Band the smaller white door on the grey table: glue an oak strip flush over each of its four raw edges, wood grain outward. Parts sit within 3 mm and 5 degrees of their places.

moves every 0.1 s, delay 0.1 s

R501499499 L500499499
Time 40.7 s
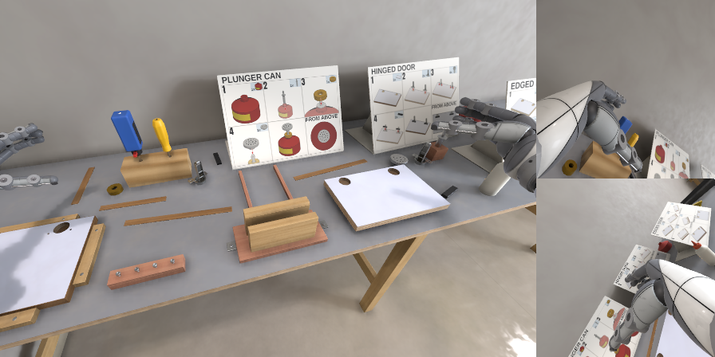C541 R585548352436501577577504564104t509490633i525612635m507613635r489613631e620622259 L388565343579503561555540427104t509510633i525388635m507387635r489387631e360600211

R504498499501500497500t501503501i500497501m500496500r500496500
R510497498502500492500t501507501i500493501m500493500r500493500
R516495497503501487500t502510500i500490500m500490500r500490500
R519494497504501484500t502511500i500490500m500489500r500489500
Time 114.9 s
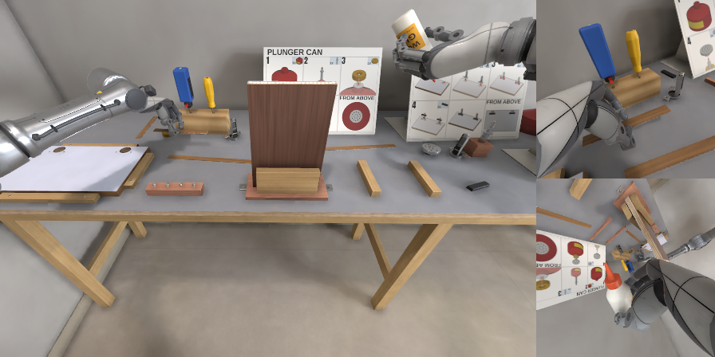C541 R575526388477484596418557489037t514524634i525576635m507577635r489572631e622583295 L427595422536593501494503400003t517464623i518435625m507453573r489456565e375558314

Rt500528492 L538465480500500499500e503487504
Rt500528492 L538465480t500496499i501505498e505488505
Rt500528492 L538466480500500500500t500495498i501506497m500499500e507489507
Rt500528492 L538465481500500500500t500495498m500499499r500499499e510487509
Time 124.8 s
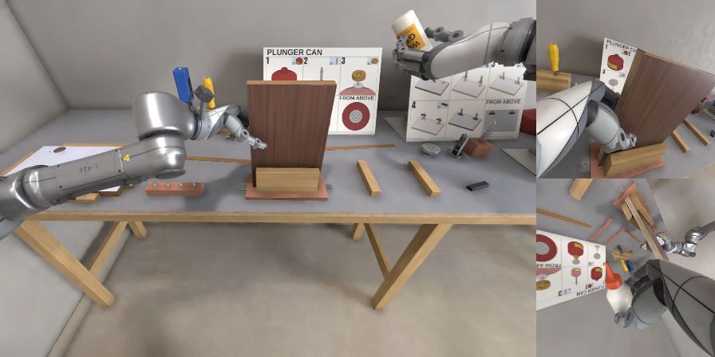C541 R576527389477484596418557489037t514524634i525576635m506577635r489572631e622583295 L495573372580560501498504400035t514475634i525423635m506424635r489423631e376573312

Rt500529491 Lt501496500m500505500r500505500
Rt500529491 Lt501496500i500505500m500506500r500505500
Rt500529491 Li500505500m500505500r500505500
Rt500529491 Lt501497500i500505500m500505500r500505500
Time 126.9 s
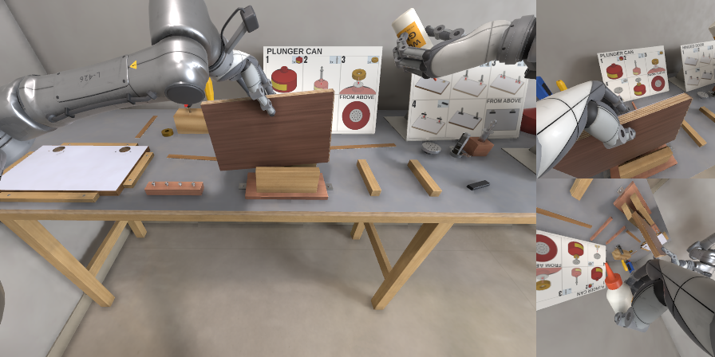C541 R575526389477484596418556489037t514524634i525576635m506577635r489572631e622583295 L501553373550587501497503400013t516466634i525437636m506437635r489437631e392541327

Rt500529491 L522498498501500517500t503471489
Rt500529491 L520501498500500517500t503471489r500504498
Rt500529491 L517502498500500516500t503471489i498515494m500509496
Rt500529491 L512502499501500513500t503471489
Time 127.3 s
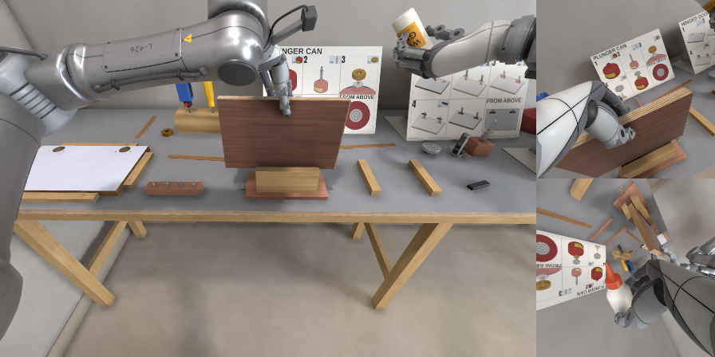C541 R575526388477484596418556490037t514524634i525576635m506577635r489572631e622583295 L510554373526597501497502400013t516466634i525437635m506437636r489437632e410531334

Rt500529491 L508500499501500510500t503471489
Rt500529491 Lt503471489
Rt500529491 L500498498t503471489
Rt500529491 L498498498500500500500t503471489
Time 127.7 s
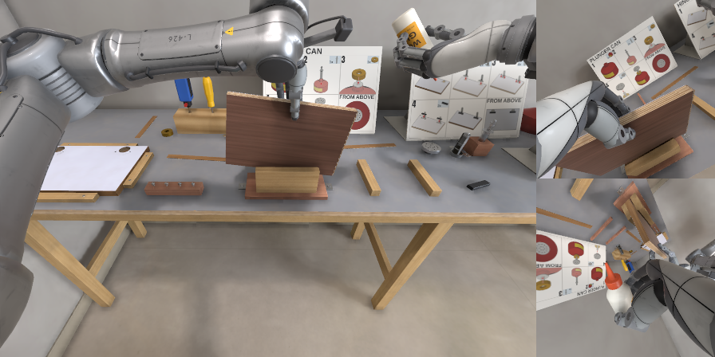C541 R575526388477484596418556489037t514524634i525576635m506577635r489572631e622583295 L513556373511599502496502400013t516466634i525437635m507437636r489437631e419527336

Rt500529491 Lt503471489
Rt500529491 L499499499500500499500t503471489
Rt500529491 L498506498501500496500t503471489r500504499
Rt500529491 L496514498501499493500t503471489e486516500
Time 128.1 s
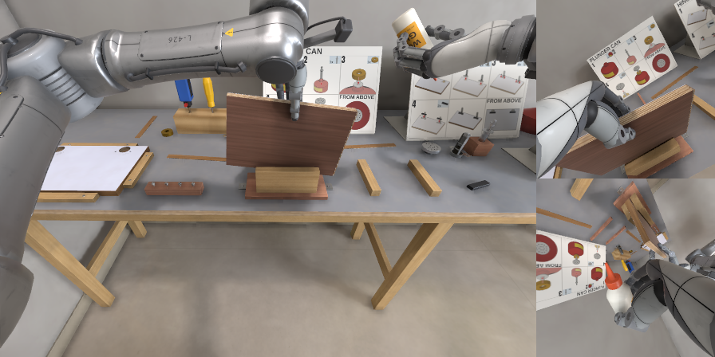C541 R575526388477484596418556489037t514524634i525576635m506577635r489572631e622583295 L513556373512599501496502400013t516466634i525437635m507437636r489437631e419528336

Rt500529491 L495522498501499493500t503471489e485520500
Rt500529491 L496525498501500494500t503471489e487522500
Rt500529491 L498521498t503471489r500505498
Rt500529491 L499513498t503471489
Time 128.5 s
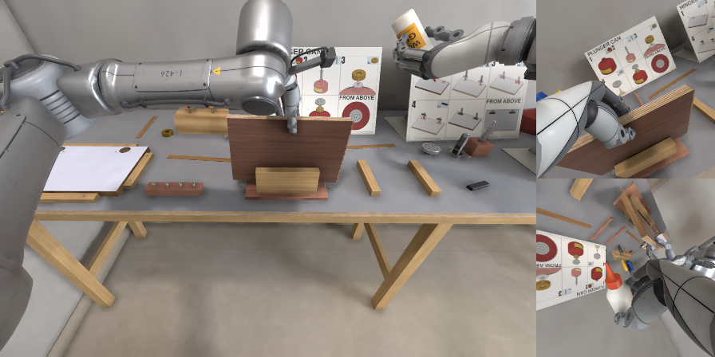C541 R575526388477484596418556489037t514524634i525576635m506577635r489572631e622583295 L513566372521598503497504400013t516466634i525437635m507437636r489437632e413536336

Rt500529491 L500505498t503471489
Rt500529491 Lt503471489
Rt500529491 Lt503471489
Rt500529491i498483496 Lt503471489
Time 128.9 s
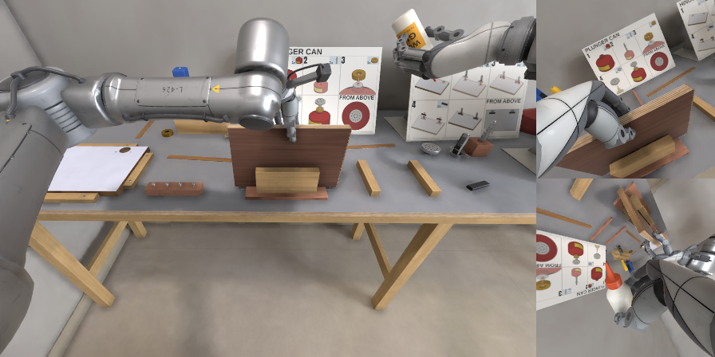C541 R576526388477484596418556489037t514524634i525576635m506577635r489572631e622583295 L513570372522597504497504400013t516466634i525437635m507437636r489437631e413539336

Rt500529491 L499500499t502479493i498510496m499506497r500503499
Rt500529491 Lt501494498i499503499m500502499r500501500
Rt499528491 Lt500501500i500499500m500499500r500499500
Rt499528491
Rt499528491 L498496499i500499500m500499500r500499500
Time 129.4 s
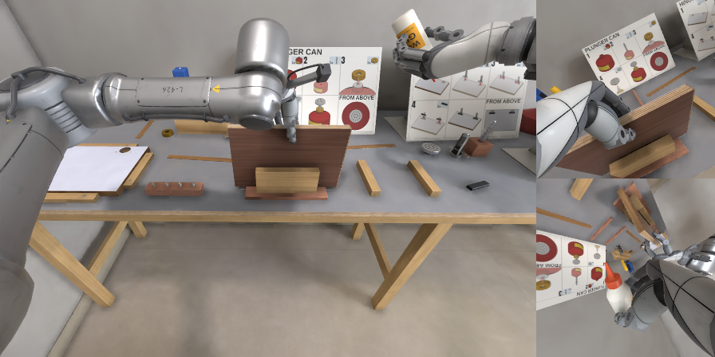C541 R575526388477484596418556489037t514525634i525577635m507578635r489572631e622583295 L513570372522597504497504400016t515468634i525436635m507436636r489437632e413539336

Rt499528491 L497484499500500499500t500500499i500499500m500499500r500498500
Rt499528491 L491475499500500497500t500502500i500497500m500497500r500496500
Rt499528491 L473484499499500491500t499506500i500493500m500492500r500492500
Rt499528491 L456499499499500485500t499509500i500490500m500489500r500490500
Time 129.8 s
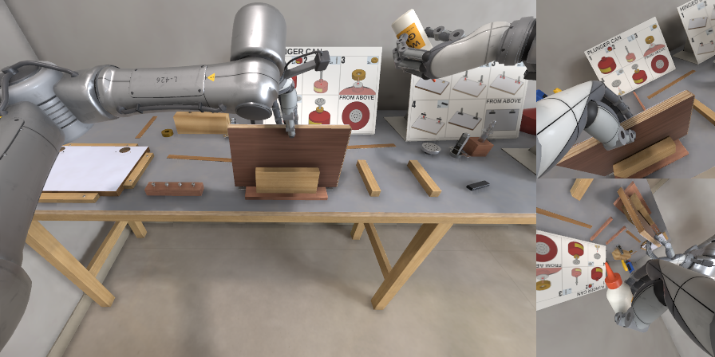C541 R575526388477484596418556489037t514525634i525577635m507578635r489572631e622583295 L511564372524597503497504400019t515469634i525434635m507434636r489434631e411537335

Rt499528491 L448510500498500482500t499506500i500491500r500491500e433527468
Rt499528492m500488496 L451514500498500482500t500502500m500495499e438525463
Rt499528492 L457516499498500482500t500499500
Rt499528492 L462519499498500482500
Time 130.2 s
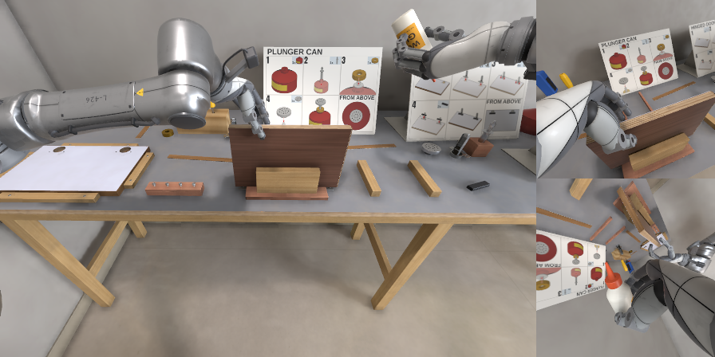C541 R576526388477484596418557489037t514525634i525577635m507578635r489572631e622583295 L493567373547589502498503400037t514477634i525424635m507424636r489424632e385546322

Rt499528491 L467521499498499482500
Rt499528491 L474523498499499482500
Rt499528491 L489525499500500483500
Rt499528491 L504526499501501486500
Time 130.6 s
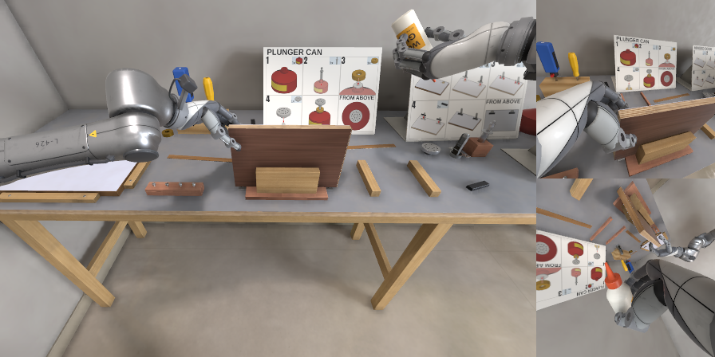C541 R576526389477484596418557489037t514524634i525577635m507578635r489572631e622583295 L479575372569573500499501400036t514476634i525423635m507423635r489423632e367557305

Rt499528491 L515522499502501491500
Rt499528491 L519516499502501494500
Rt499528491 L513507499
Rt499528492 L504501499
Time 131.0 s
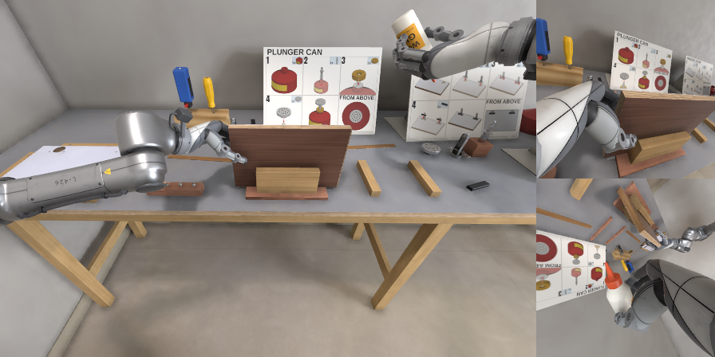C541 R576526389477484596418557489037t514524634i525577635m507578635r489572631e622583295 L484584372579561500498503400036t514476634i525423635m507423635r489423632e368572303

Rt499528492
Rt499528492
Rt499528491i499483495
Rt499528491
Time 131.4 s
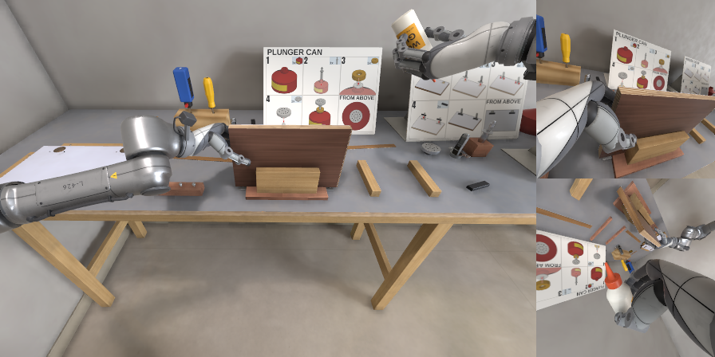C541 R576526389477484596418557489037t514524634i525577635m507578635r489572631e622583295 L485585372579561500498503400036t514476634i525423635m507423635r489423632e368574303

Rt499528491
Rt499529492 L501500499
Rt499529492
Rt499529492 L500499500
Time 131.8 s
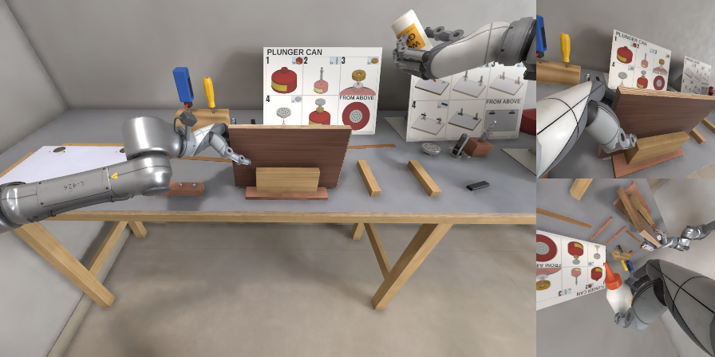C541 R576526389477484596418557489037t514524634i526576635m507578635r489572631e622583295 L485585372579561500498503400036t514476634i525423635m507423635r489423632e369574303

Rt499529491
Rt500529491 Lt500499500i500501500r500501500
Rt500529491 Lt501496500i500504500m500503500r500504500
Rt500529491 Lt501494500i500505500m500504500r500505500
Rt500529491 Li500505500m500504500r500505500
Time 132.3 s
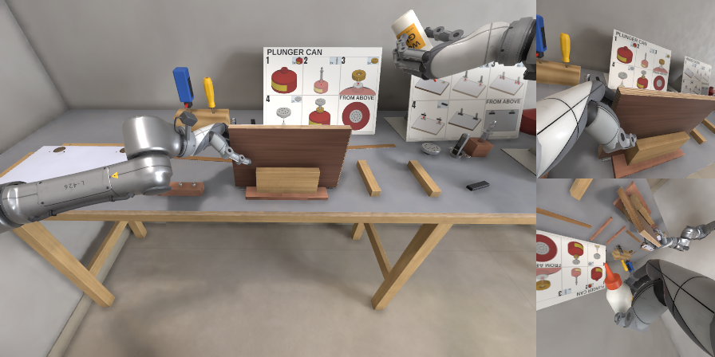C541 R576526389477484596418557489037t514524634i526576635m507577635r489572631e622583295 L485585373579561500498503400034t514475634i525424635m507424635r489424632e369574304

Rt500529491 Lt501496500i500505500m500504500r500506500
Rt500529491 Lt501496500i500505500m500504500r500506500
Rt500529491 Li500505500m500504500r500506500
Rt500529491 Lt500499500i500506500m500505500r500506500
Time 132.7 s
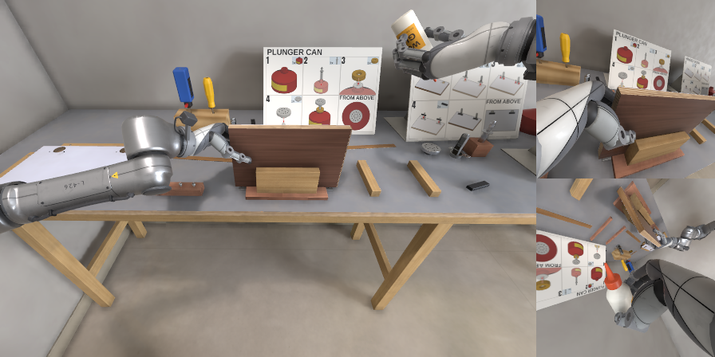C541 R576526389477484596418557489037t514524634i526576635m507577635r489572631e622583295 L485585373579561500498503400024t515469634i525430636m507428635r489430632e369574304

Rt500529491 Lt500501500i500506500m500505500r500506500
Rt500529491 Li499506500m500505500r500506500
Rt500529491 Li499501499m500505500r500501499
Rt500529491 Lm500505500
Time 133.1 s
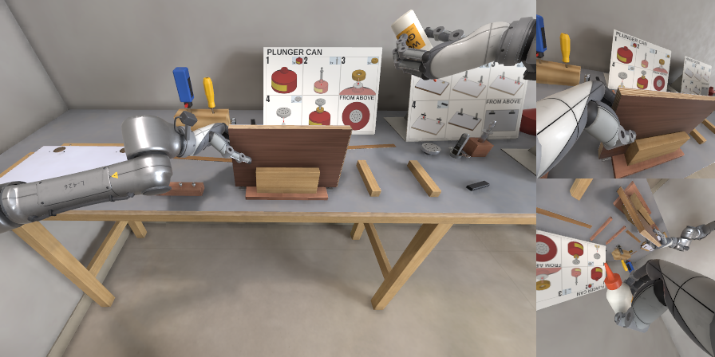C541 R576526389477484596418557489037t514524634i526576635m507577635r489572631e622583295 L485585373579561500498503400018t515470635i525437636m507435635r489438632e369574304

Rt500529491 Lm500505500
Rt500529491 Lt501492498i500504499m499501499
Rt501529491 Lt502481495i499510498m499504498r500501500
Rt501529491 Lt503472490i498515495m499506496r500502499
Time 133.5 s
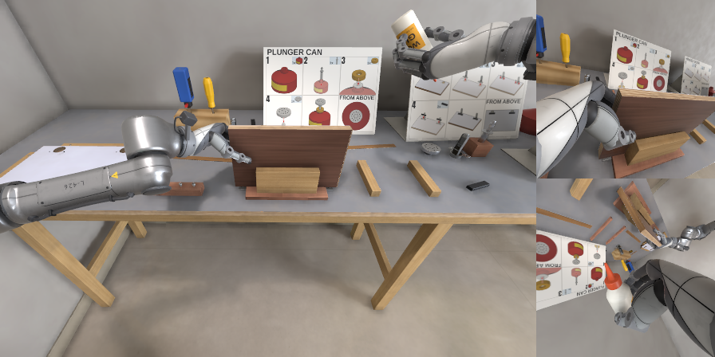C541 R576526389477484596418557489037t514524634i526576635m507577635r489572631e622583295 L485585373579561500498503400016t515469634i525437635m507437636r489437631e369574304

Rt501529491 Lt503471490i498516494m500509496r500503499
Rt501529491 L501489498501500502500t503472490i497517493m500510496r500504499
Rt501529491 L501473498501500505500t503472490r500503499
Rt501529491 L501457499500500509500t503472490
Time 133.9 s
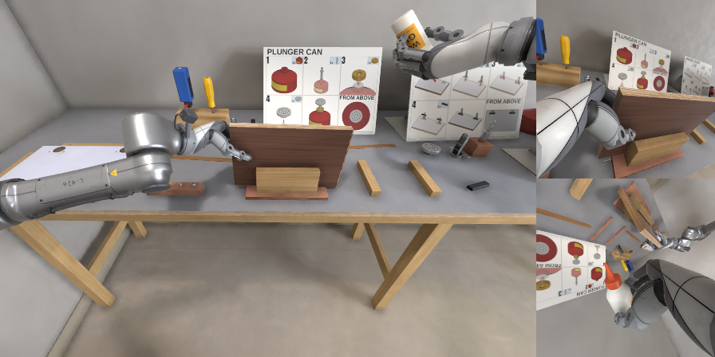C541 R576526389477484596418557489037t514524634i526576635m507578635r489572631e622583295 L486582372578563501498504400013t516468634i525438635m507438635r489438631e369573304

Rt501529491 L501445499500500511500t503471489r500503499e508446518
Rt501529491e499500501 L505441499501500512500t503471489m499508496r500502499e514445520
Rt501529491 L510441499501500514500t503471489e522448523
Rt501529491 L518444499500500516500t502471489e534452529
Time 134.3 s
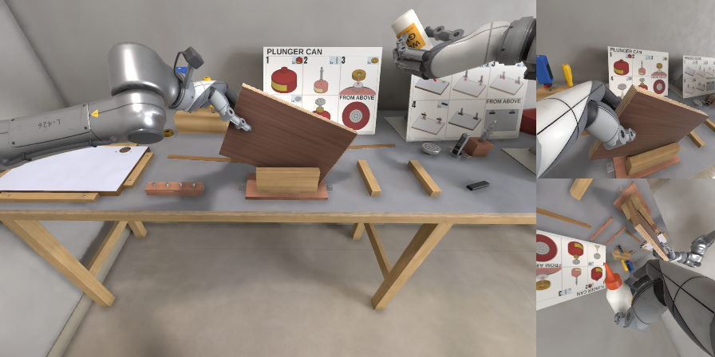C541 R576526389477484596418557490037t514524634i526576635m507578635r489572631e622583295 L487560373566575501497504400013t516468634i524438635m507438635r489439630e372552311

Rt501529491 L527448498500500517500t502471489e545453532
Rt501529491 L533455498501500518500t502471489
Rt501529491 L536463498501500519500t502471489r500501500
Rt501529491 L535475497501500519500t502471489
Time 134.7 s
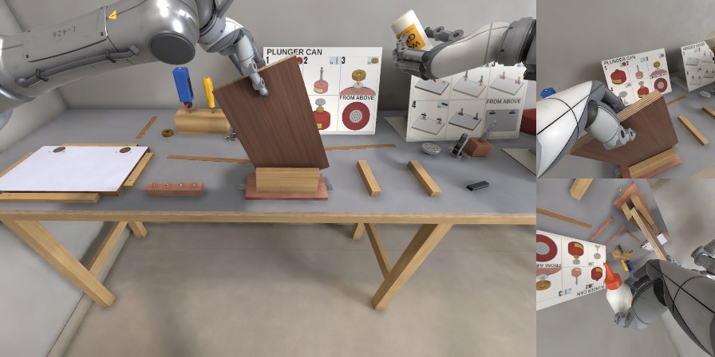C541 R575527389477484596418556490037t514524634i526576635m507578635r489572631e622583295 L498541373544590501496503400013t516468634i523438635m506438635r489438630e390531324

Rt502529491 L534487497501500519500t502471489
Rt502529491 L530495498501500516500t502471489r500502499
Rt502529491 L524498499501500512500t502471489r500503499
Rt502529491 L514498499501500507500t502472489
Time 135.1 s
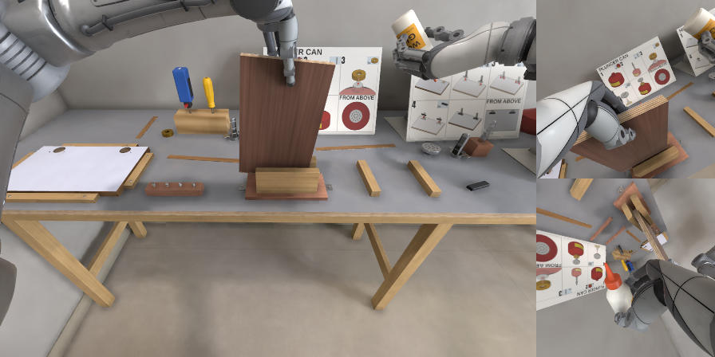C541 R575527388477484596418556490037t514524634i526576635m507578635r489572631e622583295 L511537372518598501496502400013t516468634i524438635m506438635r489438631e414518331

Rt502529491 Lt501472489
Rt502529491 Lt501472489
Rt502529491 Lt501472490
Rt502529491 Lt501472490
